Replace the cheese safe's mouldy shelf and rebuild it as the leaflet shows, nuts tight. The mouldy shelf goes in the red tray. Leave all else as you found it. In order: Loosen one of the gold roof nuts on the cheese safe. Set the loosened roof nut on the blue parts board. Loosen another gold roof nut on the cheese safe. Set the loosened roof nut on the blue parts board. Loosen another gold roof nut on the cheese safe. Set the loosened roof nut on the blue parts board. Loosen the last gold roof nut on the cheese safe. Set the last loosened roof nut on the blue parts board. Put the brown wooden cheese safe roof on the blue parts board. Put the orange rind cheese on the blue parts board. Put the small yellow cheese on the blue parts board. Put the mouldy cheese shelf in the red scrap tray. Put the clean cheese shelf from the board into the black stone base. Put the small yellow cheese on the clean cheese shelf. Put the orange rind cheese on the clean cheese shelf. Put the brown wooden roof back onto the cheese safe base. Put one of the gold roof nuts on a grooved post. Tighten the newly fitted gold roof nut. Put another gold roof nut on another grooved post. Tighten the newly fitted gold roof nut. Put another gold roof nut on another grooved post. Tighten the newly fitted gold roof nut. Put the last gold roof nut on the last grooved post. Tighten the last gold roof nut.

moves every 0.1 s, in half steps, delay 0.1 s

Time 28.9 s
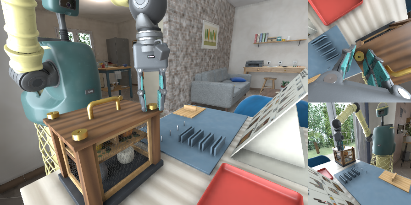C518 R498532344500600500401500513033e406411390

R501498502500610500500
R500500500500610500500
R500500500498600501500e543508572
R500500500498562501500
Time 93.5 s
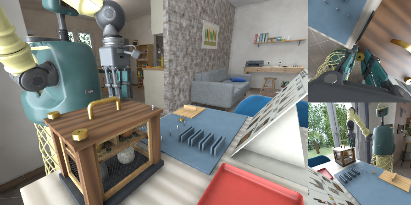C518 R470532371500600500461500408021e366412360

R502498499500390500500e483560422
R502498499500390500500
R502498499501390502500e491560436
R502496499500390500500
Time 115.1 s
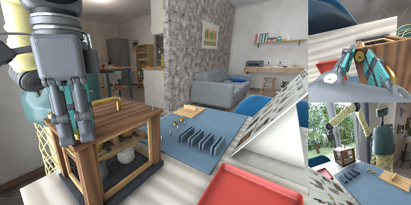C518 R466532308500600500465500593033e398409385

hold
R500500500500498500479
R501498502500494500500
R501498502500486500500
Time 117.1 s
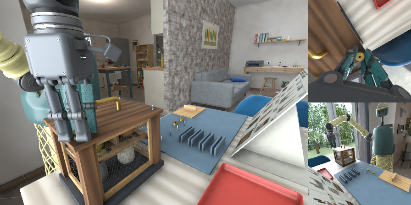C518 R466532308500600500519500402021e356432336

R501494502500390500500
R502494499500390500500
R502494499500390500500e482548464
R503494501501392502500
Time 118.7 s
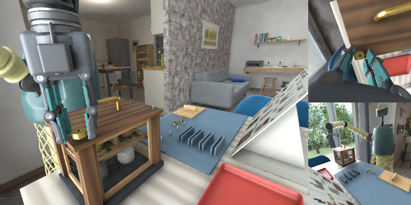C518 R466532307500600500596500528033e348451321

R499498503500588500500e509468520
R501498502500604500500
R501500502500608500500e513462527
R499500503500608500500
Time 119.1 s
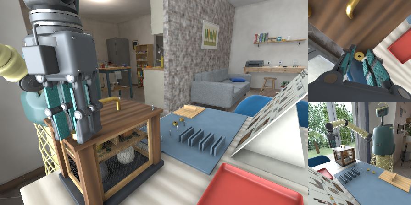C518 R466532308500600500588500453033e351443326

R498500501500610500500
R501498502499610498500e519454537
R501498502499610498500
R500498500500608500500
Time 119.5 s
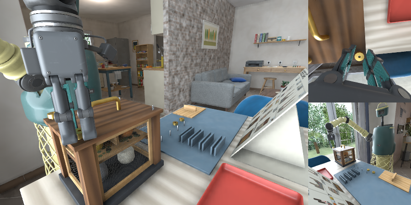C518 R466532308500600500524500403033e355433335

R500498500500610500500e531452547
R501498502500610500500
R499500503502610499500
R499500503500608500500e541458560
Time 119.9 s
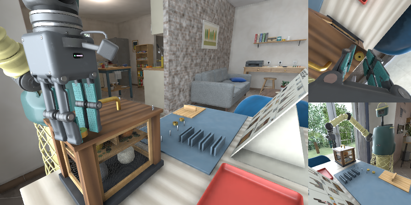C518 R466532308500600501443501418033e363422346

R501500502500608500500
R500498500500608500500
R500498500500608500500e554462566
R499498503500608500500e554468566
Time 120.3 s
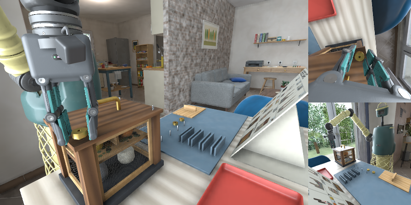C518 R466532308500600501401500486033e375414360

R499500503500610500500e558474568
R500500500498610501500
R501500502498608501500e565484569
R501500502500608500500
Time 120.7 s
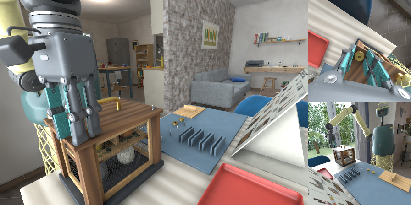C518 R466532308500600500424500564033e388409375

R498500501500604500500
R500500500500566500500
R501498502500524500500
hold
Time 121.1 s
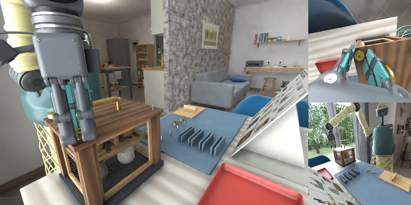C518 R466532308500600500464500593033e397409384

hold
R501500502500496500479
R501500502498492501500
R500500500500486500500
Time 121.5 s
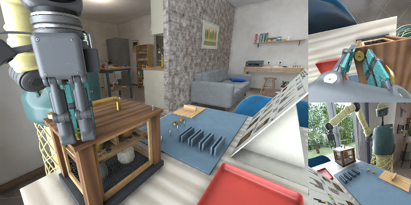C518 R466532308500600500463500593025e397409384

R501500502500474500500
R501500502500440500500e458500459
R501498502500406500500
R498498501500392500500
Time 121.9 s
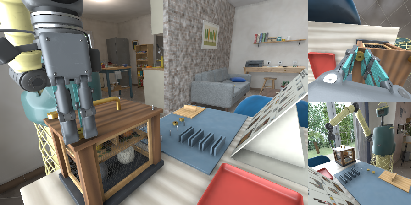C518 R466532308500600500427500568021e390409377

R500498500502390499500e428518426
R501498502502392499500
R501498502502392499500e434528425
R501498502501392502500
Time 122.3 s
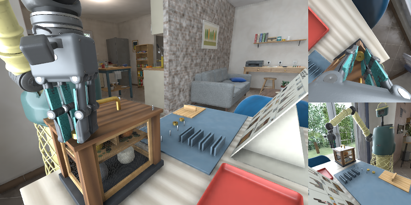C518 R466532308500600499400500491021e375413362

R501496502500390500500e441538425
R501496502500390500500
R501496502503392501500
R501496502501390502500e454550436
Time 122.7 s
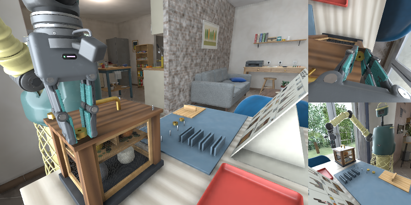C518 R466532308500600500440500420021e364422347

R501496502500390500500
R501496502502390499500
R501496502500392500500e466550448
R503496501500392500500
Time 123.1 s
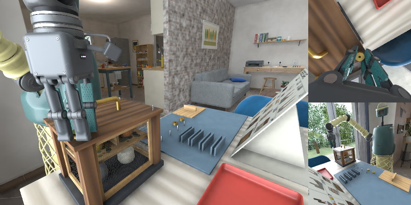C518 R466532308499600499519499402021e356433335

R503496501502390499500
R503494501500390500500e477550460
R502494499500392500500
R502494499500390500500
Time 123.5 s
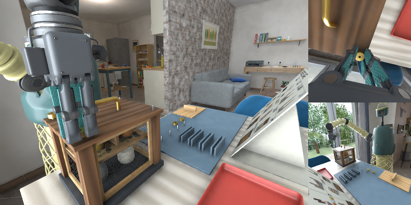C518 R466532308500600500586500448021e351443327

R503494501500390500500e488542470
R503494501500392500500
R502494499500400500500
R502494499500436500500
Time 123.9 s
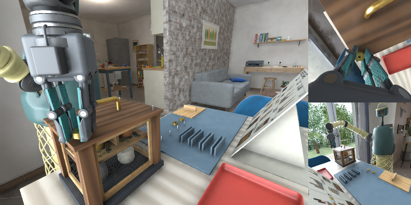C518 R466532308500600500598500517021e349450322

R502494499500478500500
hold
hold
R503494501500502500512
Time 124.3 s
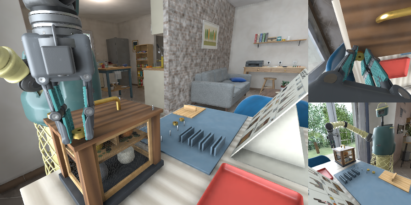C518 R466532308500600501593500536020e348452320

R503494501500510500500e502500499
R503494501500538500500e503490505
R499502503500568500500
R499502503500588500500
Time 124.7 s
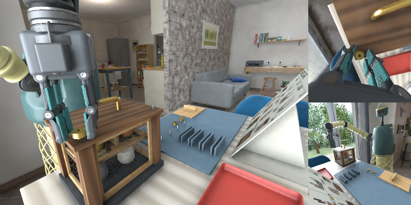C518 R466532308500600501600500509033e349450322

R499498503500600500500e509466525
R501498502500606500500
R501500502500610500500e515458531
R501498502500608500500
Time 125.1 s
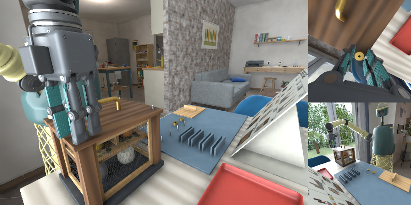C518 R466532308500600501577500436033e352441328

R499498503500610500500e518454536
R499498503500610500500
R500500500500608500500e525454543
R500498500500608500500
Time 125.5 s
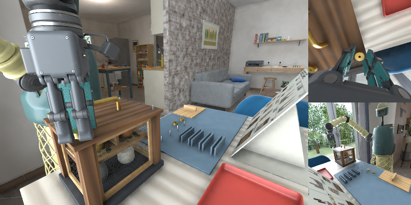C518 R466532308500600501504501400033e357431336

R501498502500610500500e532452551
R501498502499610498500
R499500503500610500500e542454557
R499500503500610500500
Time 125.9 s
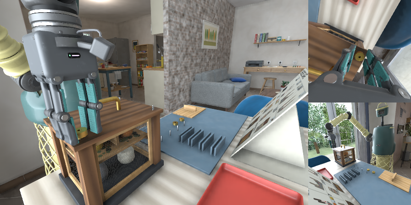C518 R466532308500600500428501431033e365421348

R500500500500608500500e550462563
R500498500500610500500
R501498502500604500500e553470564
R501498502500566500500
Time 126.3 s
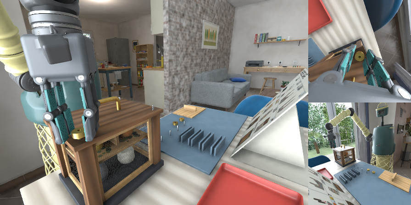C518 R466532308500600500400500506033e376413363

R500500500500524500500
hold
hold
hold
